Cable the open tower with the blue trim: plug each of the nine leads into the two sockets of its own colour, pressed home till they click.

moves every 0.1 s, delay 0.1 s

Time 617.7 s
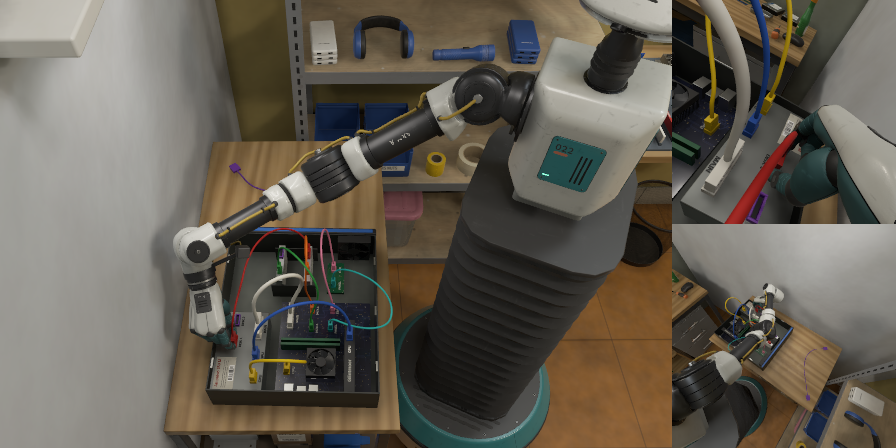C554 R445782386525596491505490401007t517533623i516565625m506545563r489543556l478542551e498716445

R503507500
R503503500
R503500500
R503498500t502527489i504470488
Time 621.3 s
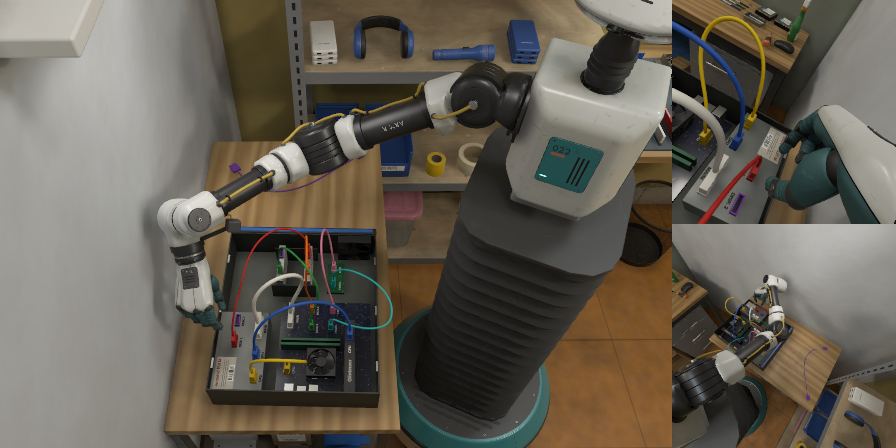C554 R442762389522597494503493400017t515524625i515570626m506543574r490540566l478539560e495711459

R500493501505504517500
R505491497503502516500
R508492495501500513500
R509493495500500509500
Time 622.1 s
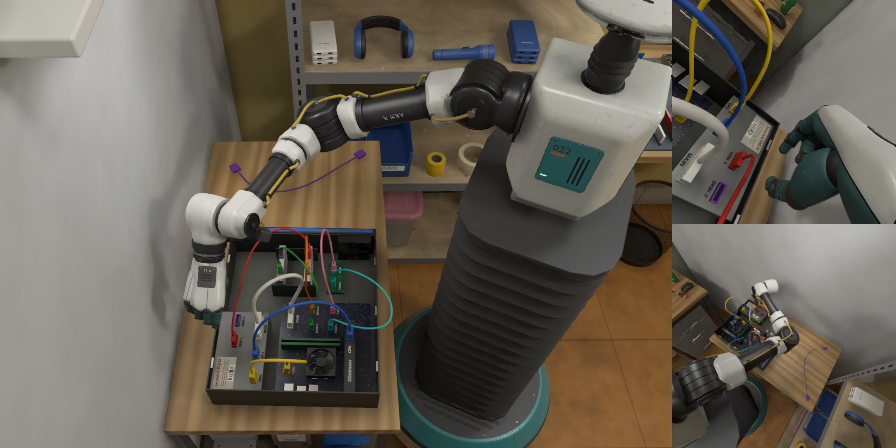C554 R442759388491600500499500400017t515524625i515570626m506543574r490540566l478539560e496708473

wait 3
R501498500
hold
R501498500
hold
hold
B498499496
B492495485
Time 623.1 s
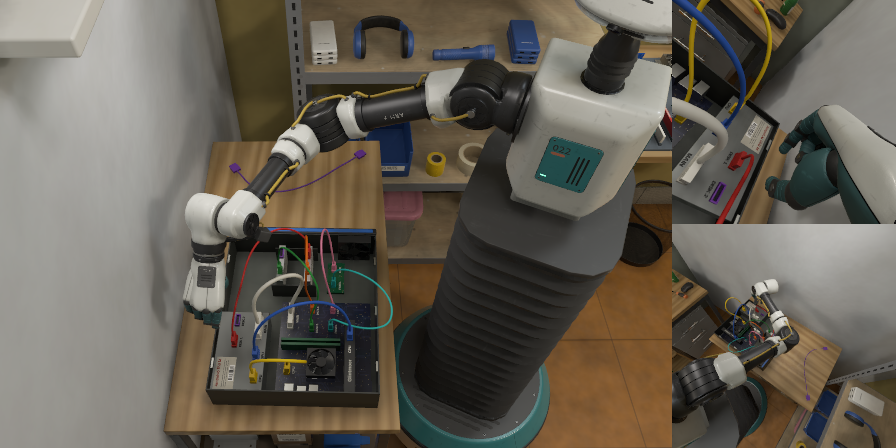C554 R442759388492600500499500400017t515524625i515570626m506543574r490540566l478539560e496708473

B484490468
B475486452
B469483440
B465481433
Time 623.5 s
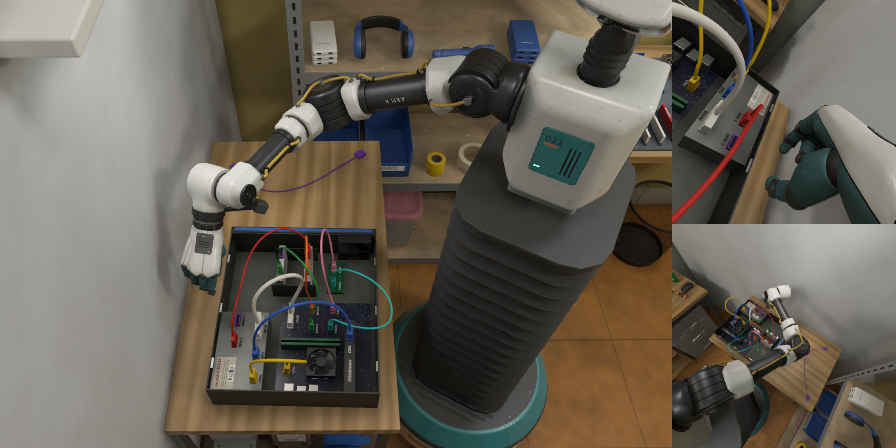C554 R437759413492600501489500401017t515524625i515570626m506543574r490540566l478539560e498707489

B464481431
B465482434
B470484443
B477487455
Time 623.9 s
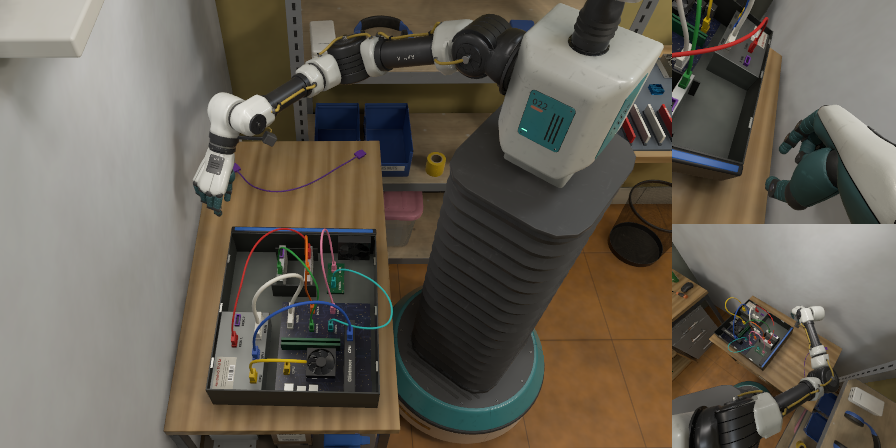C554 R435759464492600502470500405017t515524625i515570626m506543574r490540566l478539560e510708525

B486492471
hold
hold
hold
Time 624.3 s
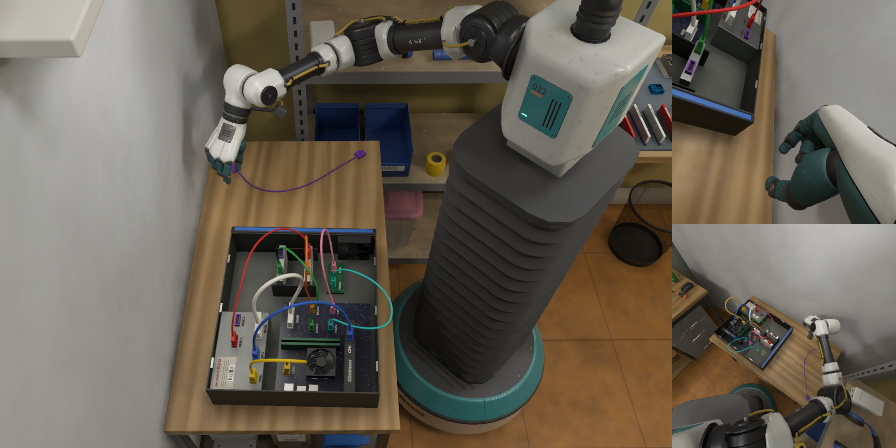C554 R438759482492600503463499407017t515524625i515570626m506543574r490540566l478539560e518708542

hold
hold
hold
hold
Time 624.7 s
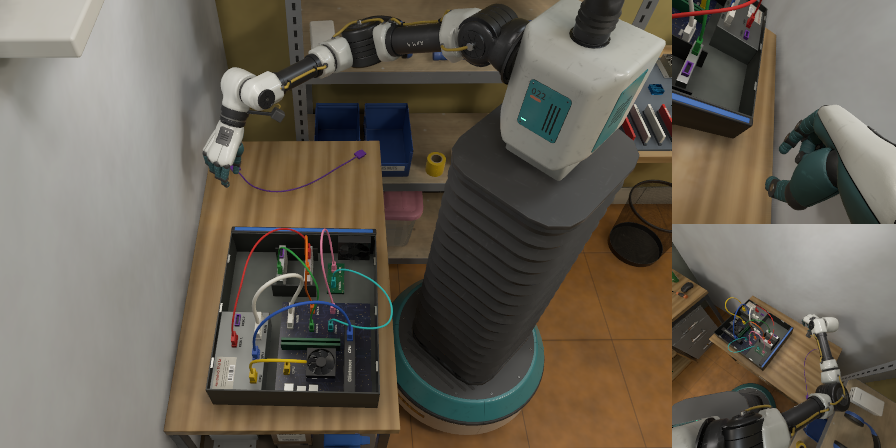C554 R437759481492600503463500407017t515524625i515570626m506543574r490540566l478539560e518708541

hold
hold
hold
R500499500
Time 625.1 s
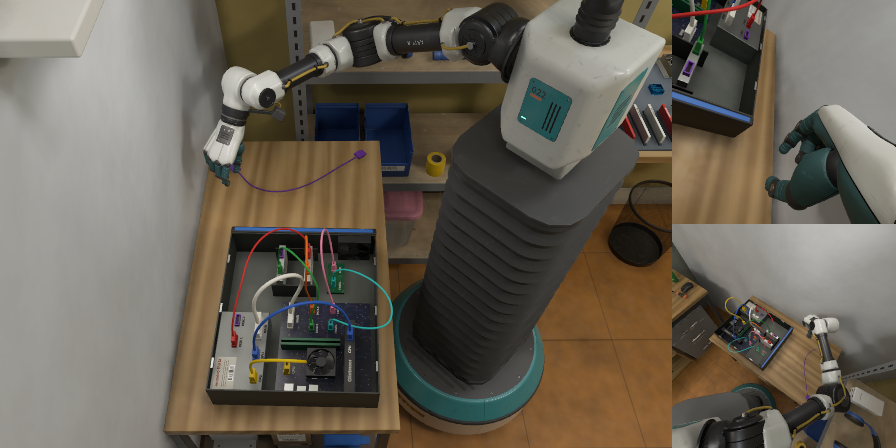C554 R437759481492600503463500407017t515524625i515570626m506543574r490540566l478539560e518708541

R498503504502503502500
R495508508504506504500
R491514513506509507500
R488518516507511510500
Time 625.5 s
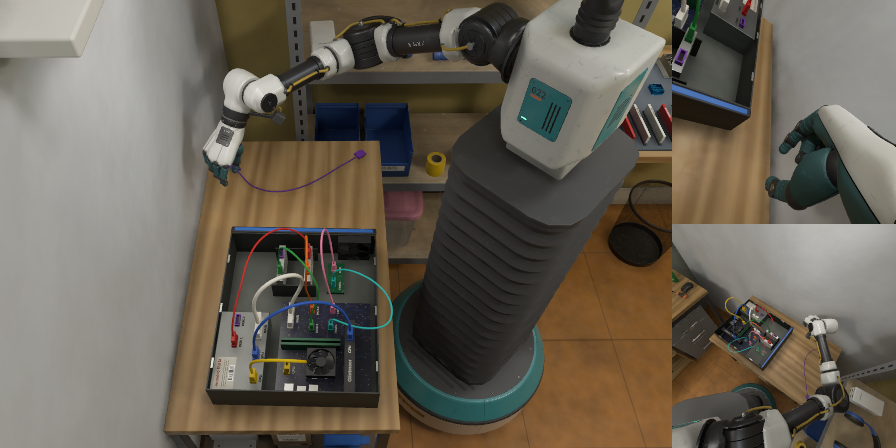C554 R435762484489599507458502409017t515524625i515570626m506543574r490540566l478539560e519709541

R487519518508512513500
R488518520509512514500
R490516519509511515500
R493515519509510515500
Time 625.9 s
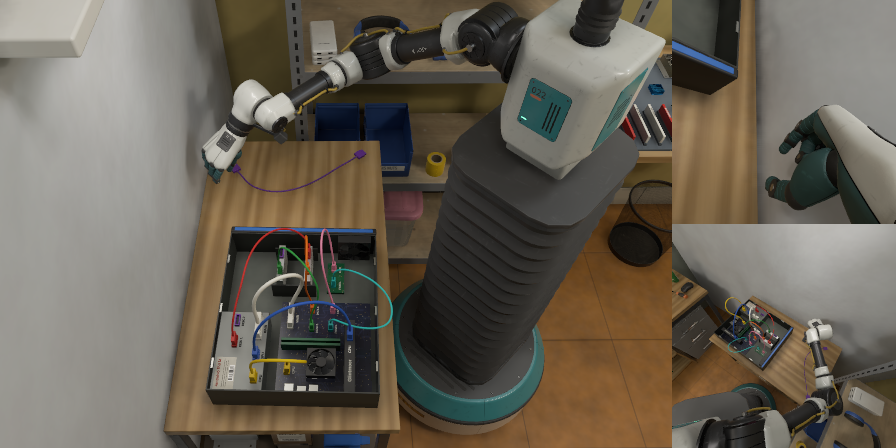C554 R429770492474594521443503418017t515524625i515570626m506543574r490540566l478539560e523716541

R494516525509511515500
R495516532509513513500
R497518536510514512500
R500518536510513511500
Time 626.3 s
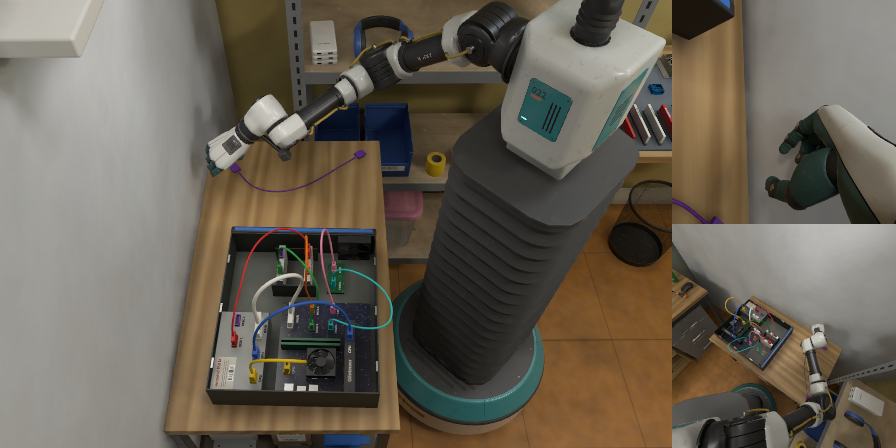C554 R425776504462585538430500429017t515524625i515570626m506543574r490540566l478539560e530723540

R504520533510510511500
R507520529510507510500
R510520524510505509500
R511518518509503507500
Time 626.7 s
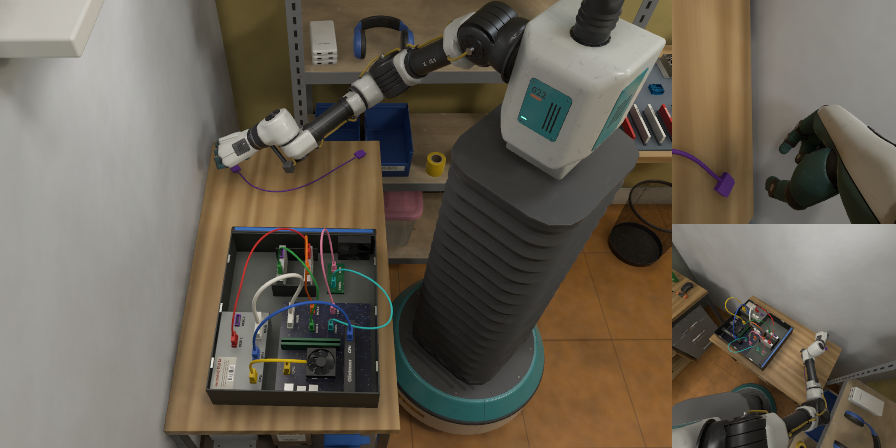C554 R427785518457573553421498439017t515524625i515570626m506543574r490540566l478539560e536729539

R511515512507501505500
R509511507505500504500
R505505503
hold
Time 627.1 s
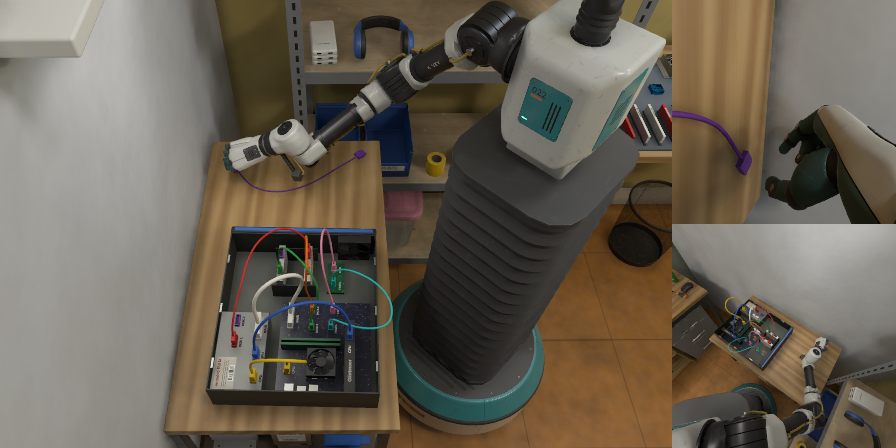C554 R430791523453564560420498440017t515524625i515570626m506543574r490540566l478539560e541732538

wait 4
R500498499
hold
R500498499
hold
hold
R499506500501500500500t500499500i500501500
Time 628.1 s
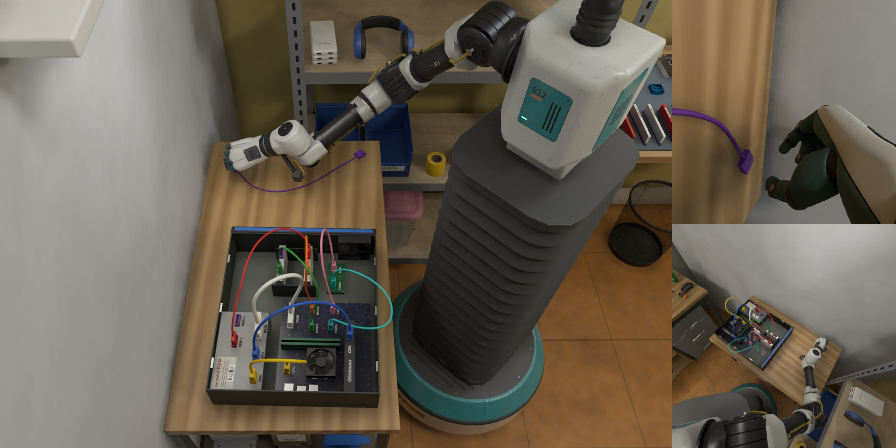C554 R430791523453564560420498440017t515524625i515570626m506543574r490540566l478539560e541733538

R497514501502500501500
R497521502
R498521503501499501500
R499518502
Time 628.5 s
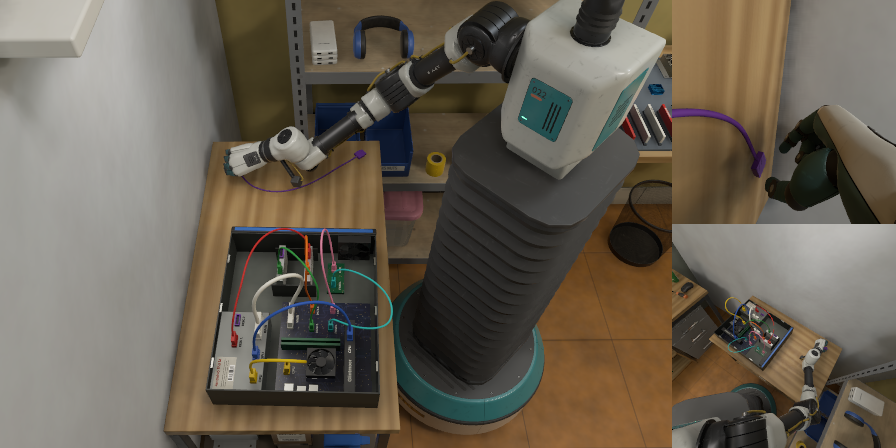C554 R429798524452563561420498440019t515523625i515571626m506543574r490540566l478539560e541735533

R501513501
R502506500
hold
Ri500499500
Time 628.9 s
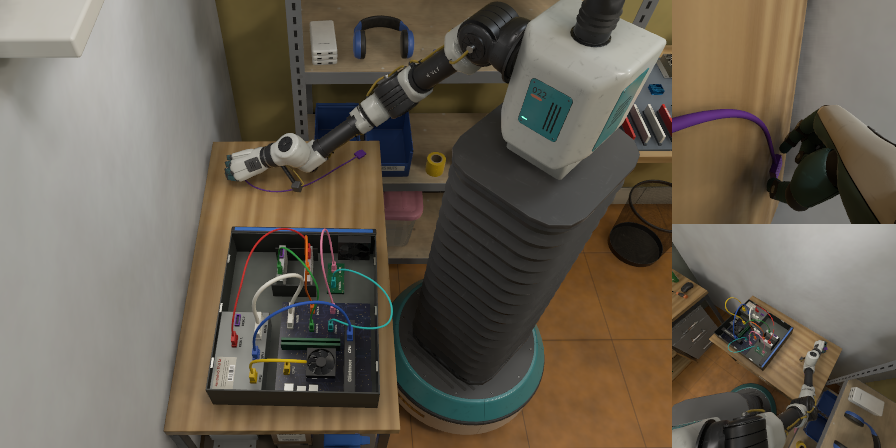C554 R429802525451562561421498439018t513524624i515571626m506543574r490540566l478539560e540737530

hold
R501500500t503499500
R501501500t504499500
Rt503505500i500493499
Rt502505500
R501502500
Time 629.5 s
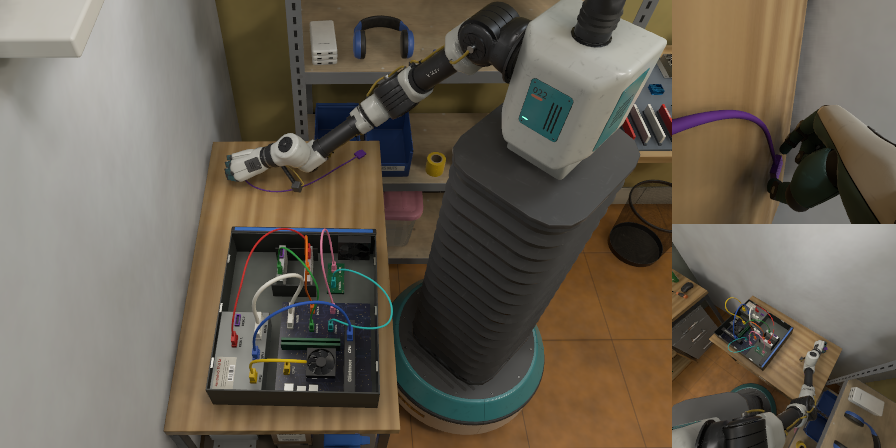C554 R429802525451562561421498439017t512524624i514569626m506543574r490540566l478539560e539737529

Rt503506500i501494500
hold
Rt503505500i501494500
R502502501t502506500i501492500
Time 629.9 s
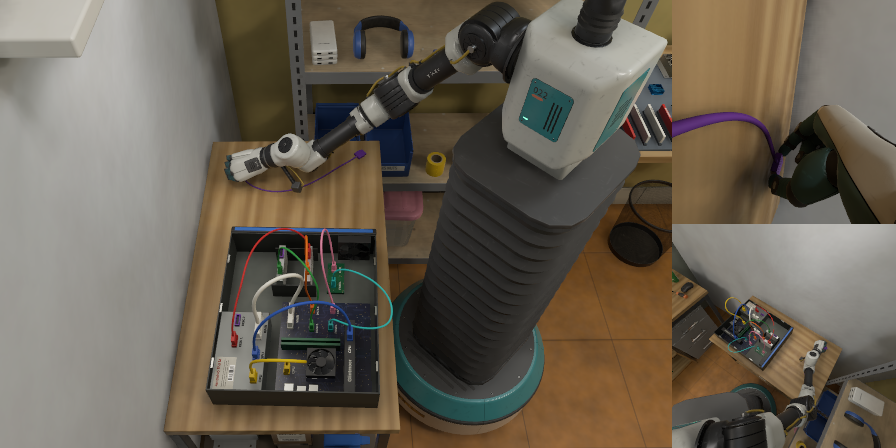C554 R428802525451562561421497439012t513528625i515567626m506543574r490540566l478539560e539737529

Rt502506500i501491499
Rt502503499i501493498
Rt503507498i502489497m500500498r500500499l501500498
R502501501t503509497i502487496m500500497r500500497
Rm500500497l501500497
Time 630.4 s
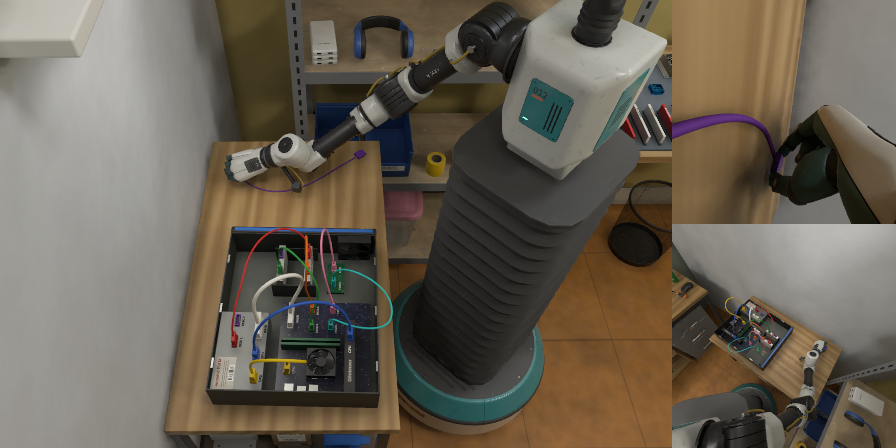C554 R428802525451562561421497439010t513530625i515566627m506543574r490540565l478539559e539737529

Rt502509498i502486496m500500497r500500497
Rm500500497r500500497l501500498
Rm500500497l501501498
R501498499500500500500m500500497r500500497l500500498
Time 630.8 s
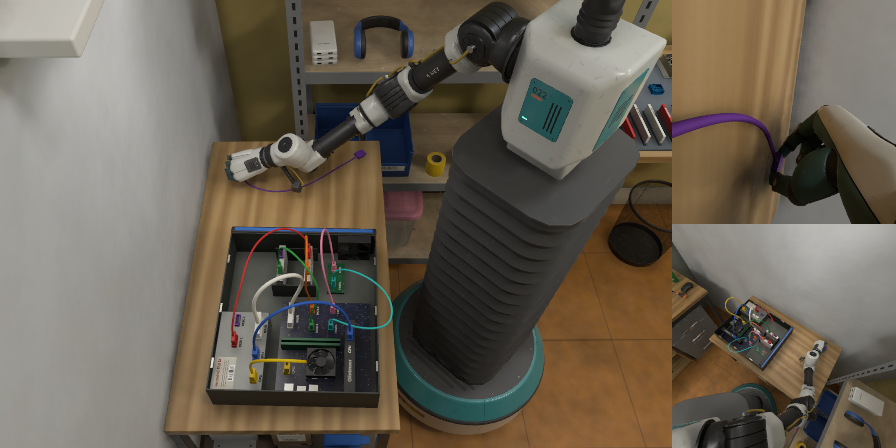C554 R428802525451562561421497439009t513531624i515565626m507544570r490540562l479539556e539737529

R501497500m500500497l500500498
R502496501500499498500m500500497r500501497l500500498
R501494496498495495500t502507498i501491498m500500497l500501498
R499493489495490493500t501506499i501493499m500501499r500502499l500501499
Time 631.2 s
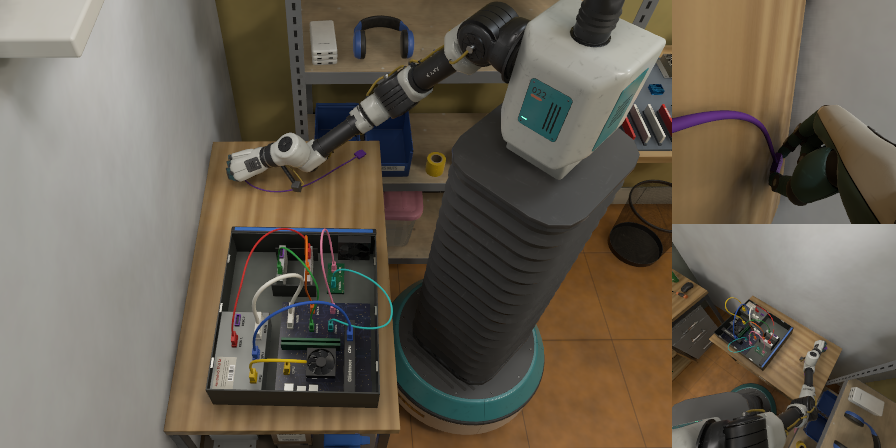C554 R429802525451563561421498439009t514530625i515564626m507544566r490540559l479540553e540736530

R497493484494487493500m500500501r500501501l500501501
R497494485494486493500i501493498m500500502r500500502l501500502
R498495484495487493500m500500502
R500495483496486493500
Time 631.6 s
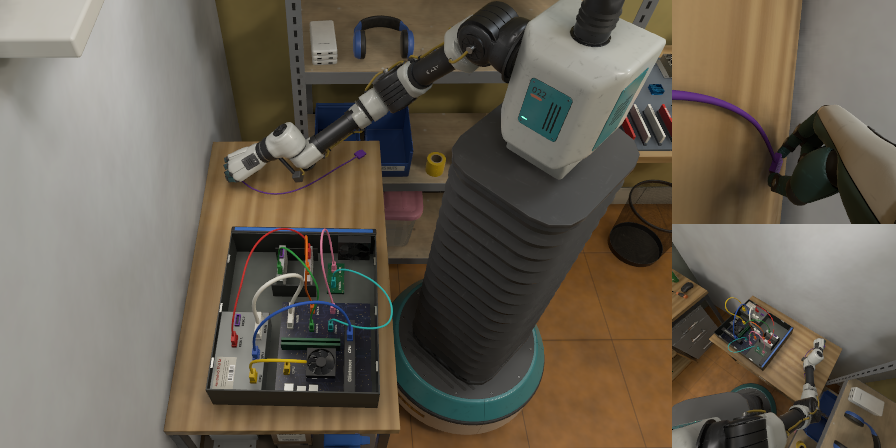C554 R427800519449572547432500427010t514529625i515564626m507544566r490542559l478541554e539734533

R501496480496485494500
R503496479497484494500
R504497476497483495500
R505497475498482496500
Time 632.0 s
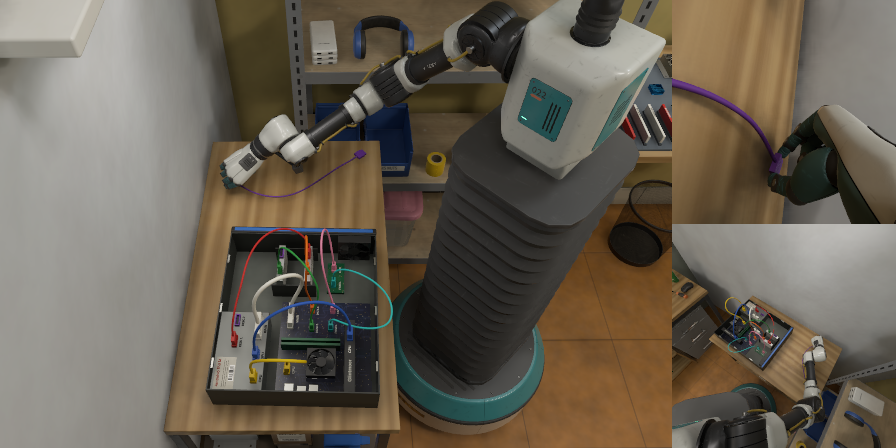C554 R427800511447579533449501414010t514529625i515564626m507544567r490541560l479541554e536731535

R506497474498481497500t500509497i501492498
R506497474499481498500t500510497i501491498l500500499
R507497473499481499500i501490497m500500499r500501499
R508498474499482500500t501511497i502489497m500500498r500501498l500501498
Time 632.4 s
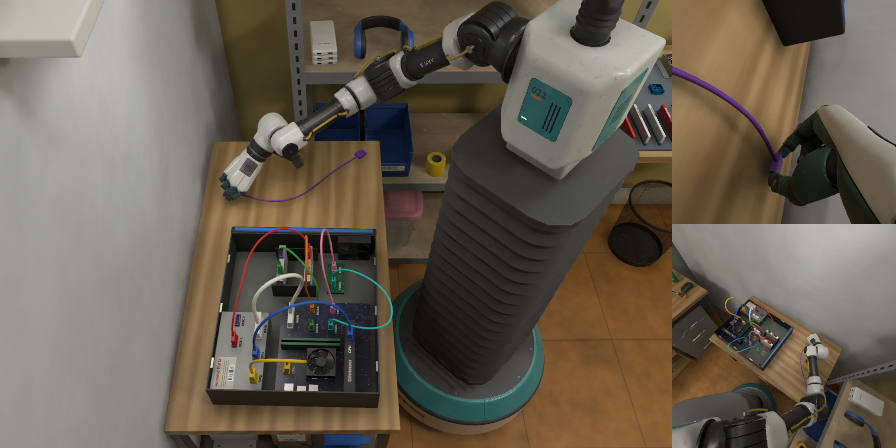C554 R429799501444581516473501404009t514530624i515564626m507544567r490541560l479541554e532728536

R508497474499482501500i502488497m500500497r500501498
R509498474500482502500m500501498r500501498l500501498
R509498474500481502500m500501498
R510498475500481502500t501509498i501490497
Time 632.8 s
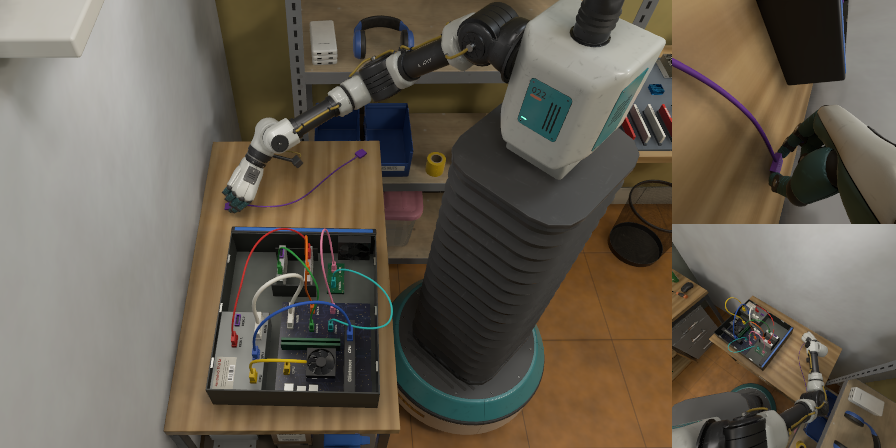C554 R431799490441580501498500400009t513530624i515564626m507544564r490543557l478542552e529727534

R510497475499482503500t501508498i501491497m499500500
R510498475499483503500t501507498i501492498m500499501r500500501l500499501
R507498481500486502500t501506499i501493499m500499503r500499502l501499502
R504498490500492501500t501507499m500499503l501499502
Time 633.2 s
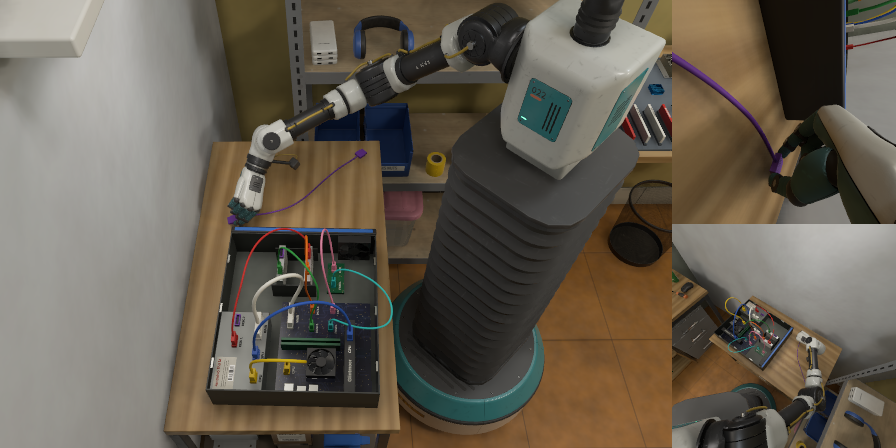C554 R435799479439578485523499403010t513529624i515564626m506545564r490543557l478542551e527728529

Rm500500503r500499502l501499502
Ri501493498
hold
hold
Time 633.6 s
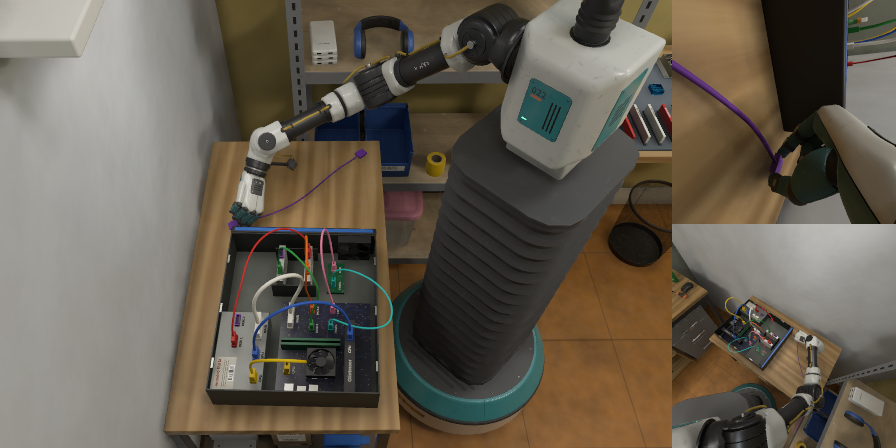C554 R436799476440577480530499405010t514529625i515564626m507544567r490542560l479540554e526728528

R503487494499498503500
R506477490499496506500
R507470488498495508500
R507469489498495508500
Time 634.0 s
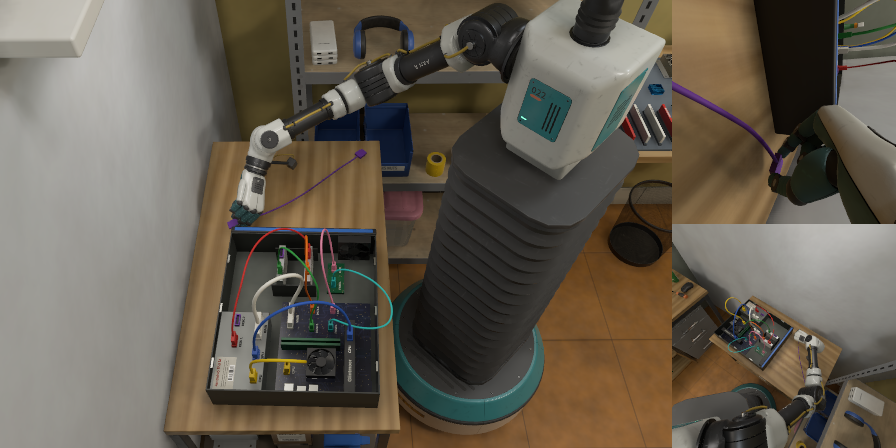C554 R437795474437575478533500406010t514529625i515564626m507544567r490541560l479540554e527727531

R507468490498495507500
R508469489498496507500
R509473485497498506500
R510480481497499505500
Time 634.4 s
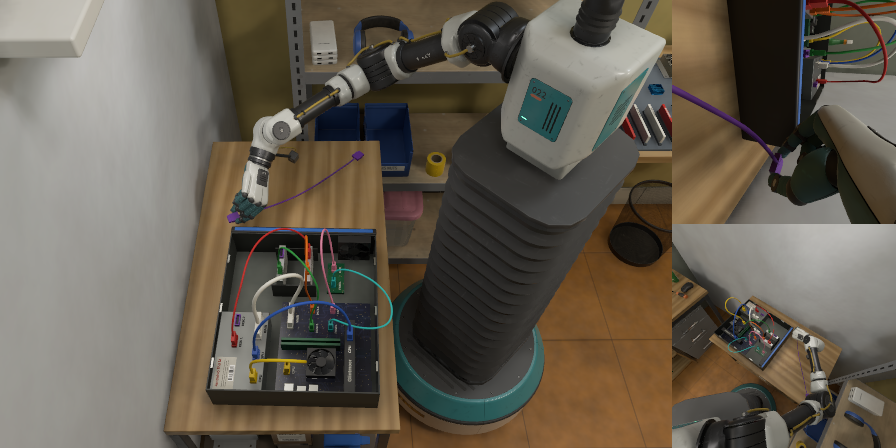C554 R439782470432567472539501408010t514529625i515564626m507544567r490541560l479540554e528722540

R510488476498499504500
R511494473499500503500
R507497480499500502500
hold
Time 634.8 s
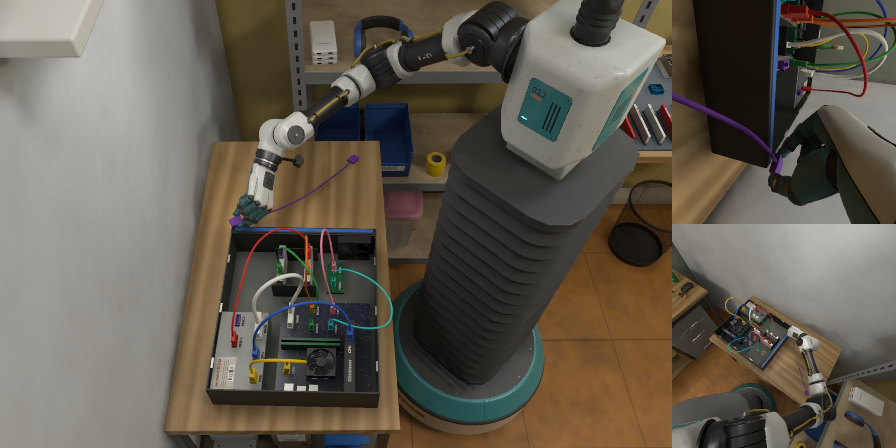C554 R443777461428562469540500408010t514529625i515564626m507544567r490541560l479540554e531724540

R501499499
hold
hold
hold
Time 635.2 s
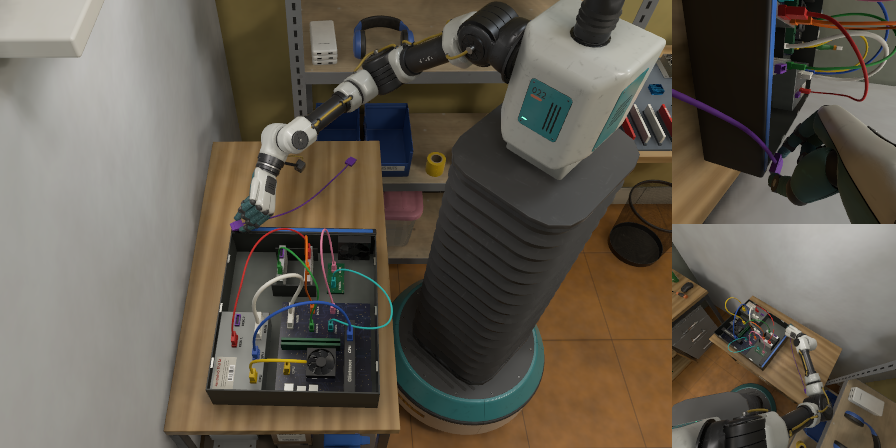C554 R444777459428562469540500408010t514529625i515564626m507544567r490542560l479540554e532726539

hold
R502501499500501500500
R503503499
R504504499500501501500
R503504499499501503500
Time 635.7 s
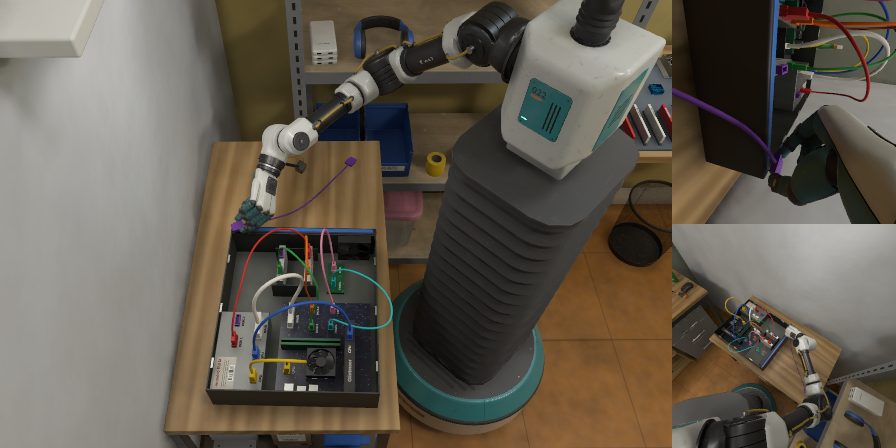C554 R444778459427562469539500408010t514529625i515564626m507544567r490542560l479540554e532726538

R502504499498501505500
R502504499497501508500
R502503500496500510500
R502503500496500510500
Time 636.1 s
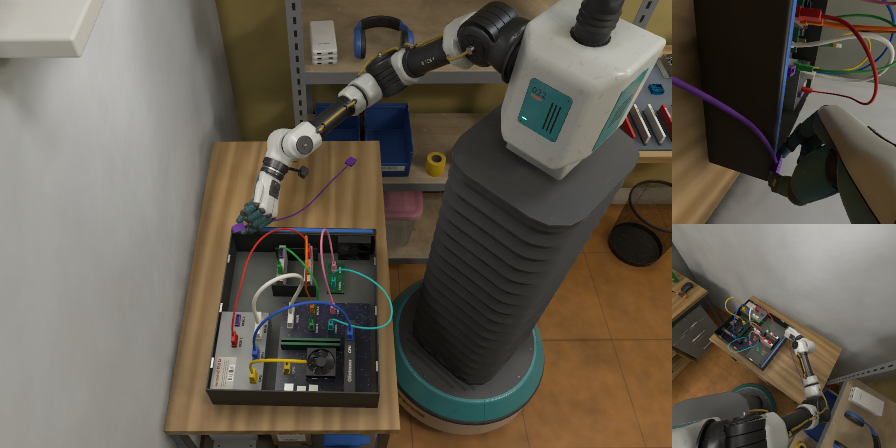C554 R444780459423556469538500407010t513529625i515564626m507544567r490542560l479540554e535728539

R502504500496500510500t501507498i501494498m500500501r500500501l500500501
R502505499496500509500
R502504499497500508500i501494499
R502502499499500505500t503506499m500500501
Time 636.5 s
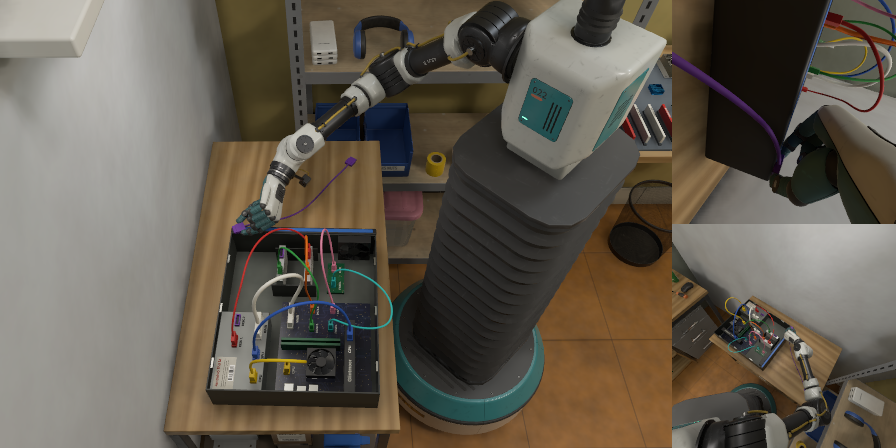C554 R445781459416542465538500407010t511529625i515564626m507544568r490541561l479540555e536728540

R501501499500499502500
hold
R501501499500500500500
R501501499
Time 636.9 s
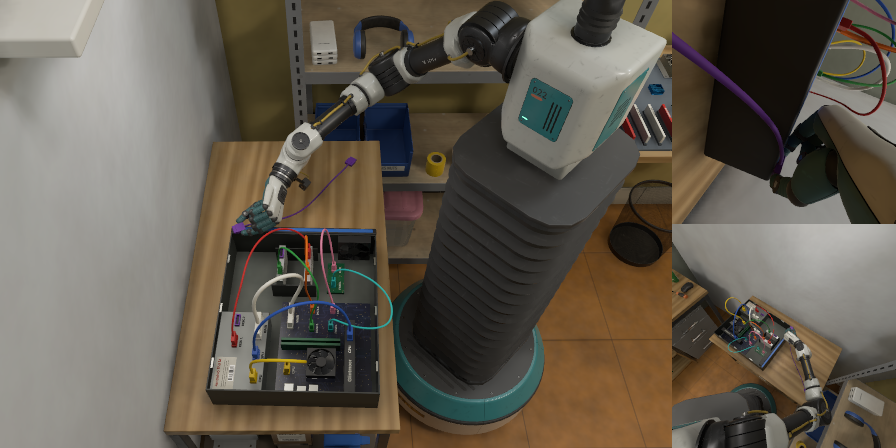C554 R445781459414537464538500408010t512529625i515564626m507544569r490542561l479540555e536728540

hold
Rt504509498i501492498r500499501l500500501
Rt505516496i502486496r499500500
R500499499501500499500t506524492i504478492m500500498r499500498l500501499
R499490502502501496500t506526491i504476491m500500497l501501498
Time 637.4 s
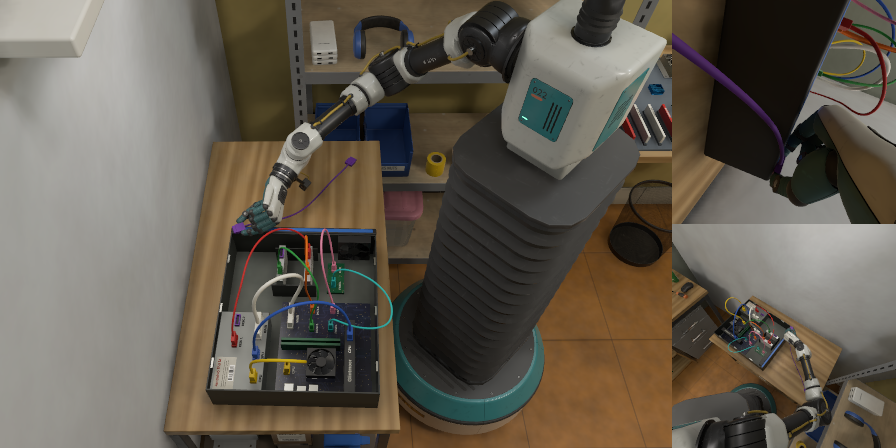C554 R445781459414537465538500408009t512530624i515564626m507544569r490541561l478540556e536728540

R497480504503502493500r500501497l501501498
R493474506504505491500t504521493i504479493m500500497r500501497l500501498
R488476509504507489500t503515496i502486496m500500497l500500498
R485482513504510487500t503517495i503483495r500501498l500501498
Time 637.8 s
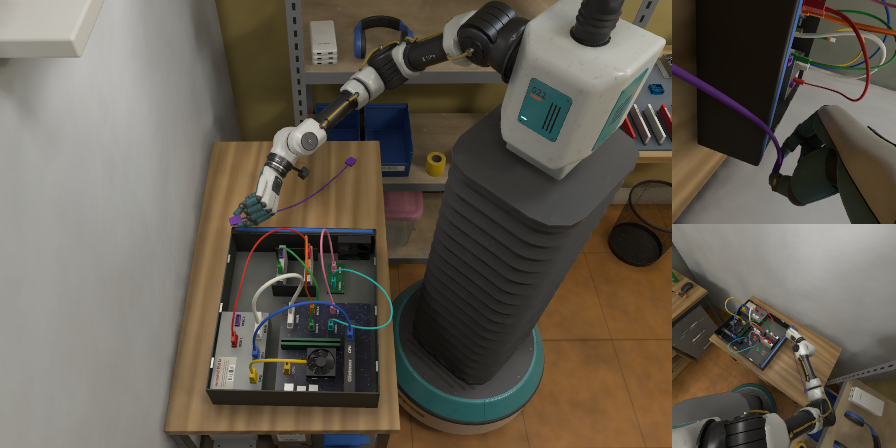C554 R442775462417547470534500406008t514530624i516564626m507544565r490542558l478541553e535725543

R481486515504512486500t503515496i502485496m500501498
R482491516503513486500t502514496i502486496r500501499
R482491515502513486500t502513496i501487496
R485493514502512486500
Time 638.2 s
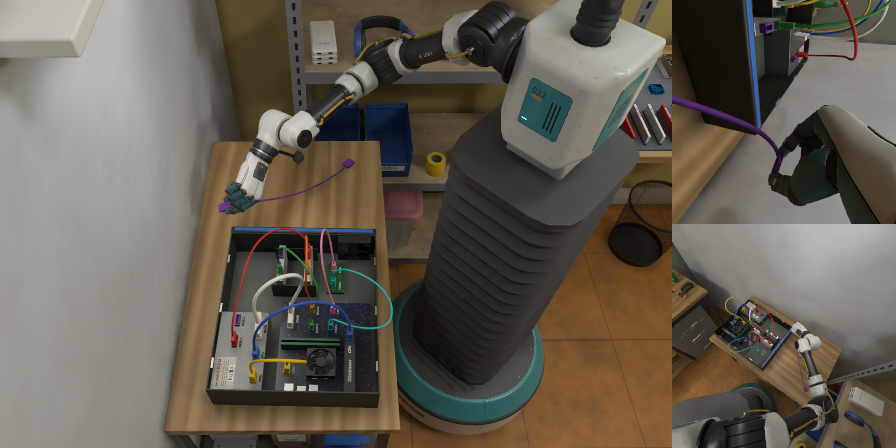C554 R435771469424564486519500402009t514530624i515564626m507545562r490543556l478542551e531722543

R487492512501512487500
R490492511500512487500
R491492510500511487500
R493492510500511487500
